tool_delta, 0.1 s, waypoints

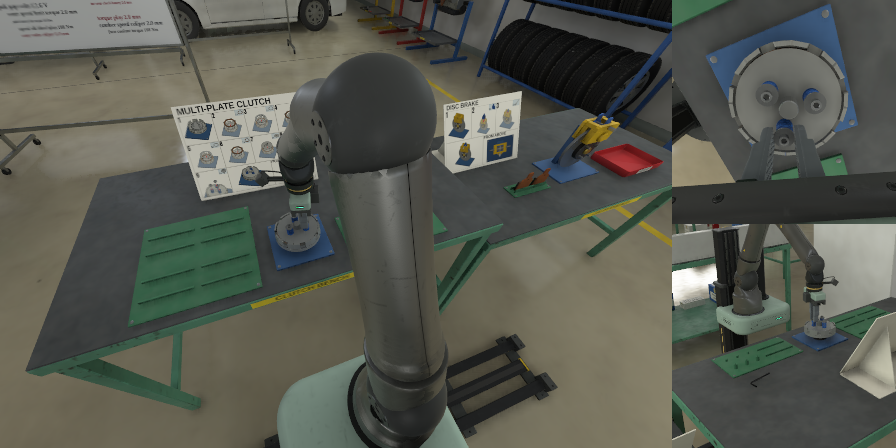R -87 533 479, 0 100 0, -7 0 100, 20. Base. Camera 625, 0 75 66, 100 0 0

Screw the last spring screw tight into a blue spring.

R500499499500500576480 B500501500
